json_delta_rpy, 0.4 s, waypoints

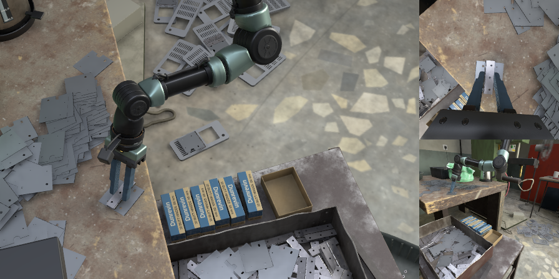R 475 -10 762, 34 -1 -94, -3 -100 0, 22. Camera 1046 576 2056, -49 -31 -81, -51 86 -2

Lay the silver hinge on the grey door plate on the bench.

{"arm": {"position": {"x": 0.0, "y": 0.9, "z": -5.6}, "rotation": {"roll": 0.0, "pitch": -0.2, "yaw": 0.0}, "grip": 0.15}}
